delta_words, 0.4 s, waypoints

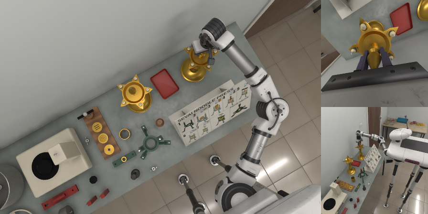R 185 985 350, 0 100 0, -95 0 -32, 31. Base. Camera 2056, 0 99 10, 100 0 0

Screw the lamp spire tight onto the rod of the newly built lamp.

R cw 7 close 6 B500500500
